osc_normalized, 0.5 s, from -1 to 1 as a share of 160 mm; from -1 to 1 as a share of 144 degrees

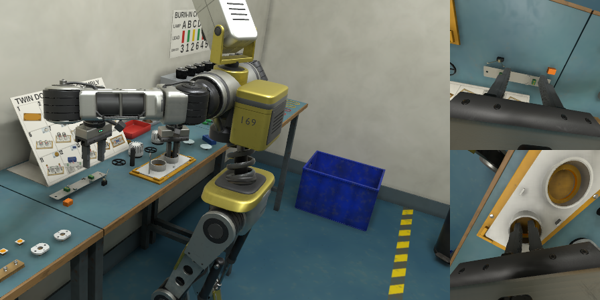R 308 -176 29, 0 0 -100, 64 77 0, 13. L 380 186 122, 1 0 -100, 2 100 0, 54. Base. Camera -421 1150 713, 33 -86 -38, -90 -41 13

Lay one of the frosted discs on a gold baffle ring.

[0.022, -0.090, 0.558, 0.000, 0.000, 0.000, 0.77, 0.000, 0.000, 0.000, 0.000, 0.000, 0.000, 0.01, 0.000, 0.000, 0.000]
